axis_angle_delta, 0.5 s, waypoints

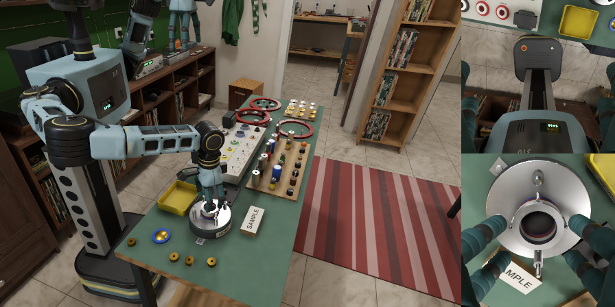R 542 -237 112, 0 0 -100, -58 82 0, 51, tips 18 -34 131, 19 34 131, -19 34 131, -19 -34 131. L 412 0 510, 0 0 -100, 0 -100 0, 112, tips 19 66 131, 19 -66 131, -19 -66 131, -19 66 131. Base. Camera 702 -811 680, -14 82 -56, 98 19 3

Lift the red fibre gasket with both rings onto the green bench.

right position: 0.0 0.0 -4.2; rotation: -0.11 -0.79 0.61 0.1; gripper: 5.2; thumb: 0.0 0.0 0.0; index: 0.0 0.0 0.0; middle: 0.0 0.0 0.0; ring: 0.0 0.0 0.0
left position: 0.0 0.0 0.0
base: 0.0 0.0 0.0
